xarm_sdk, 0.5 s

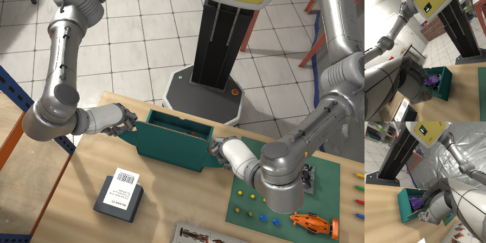R 685 -207 1043, -3 21 -98, -72 68 17, 28, tips 15 29 134, 26 74 135, 7 72 136, -11 43 72. L 686 104 1043, -3 -21 -98, 72 67 -17, 30, tips 15 -27 134, 26 -74 135, 7 -74 135, -11 -43 71. Base. Camera 940 4 1747, -42 -6 -90, -27 96 7
right.set_servo_cartesian([685.0, -207.0, 1042.8, 169.9, 7.4, -134.7])
right.set_gripper_position(229)
right.move_thumb(15.0, 29.0, 134.4)
right.move_index(25.6, 74.0, 135.2)
right.move_middle(6.7, 72.3, 135.7)
right.move_ring(-10.8, 43.4, 71.5)
left.set_servo_cartesian([685.6, 103.8, 1042.6, -170.2, 7.3, 134.4])
left.set_gripper_position(247)
left.move_thumb(14.8, -27.4, 134.0)
left.move_index(25.6, -73.8, 135.3)
left.move_middle(6.8, -73.8, 134.8)
left.move_ring(-10.9, -43.3, 71.1)
base.move(0.0, 0.0, 0.0)

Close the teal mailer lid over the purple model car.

right.set_servo_cartesian([665.7, -200.8, 1025.8, 166.6, 6.6, -166.7])
right.set_gripper_position(204)
right.move_thumb(15.2, 29.3, 134.0)
right.move_index(25.6, 70.5, 135.8)
right.move_middle(6.7, 70.8, 135.7)
right.move_ring(-10.8, 43.4, 71.9)
left.set_servo_cartesian([666.1, 98.0, 1025.9, -166.4, 6.7, 166.4])
left.set_gripper_position(149)
left.move_thumb(16.0, -36.7, 132.1)
left.move_index(25.6, -68.8, 134.3)
left.move_middle(6.8, -70.2, 133.9)
left.move_ring(-10.9, -43.2, 68.6)
base.move(0.1, 0.0, 0.0)
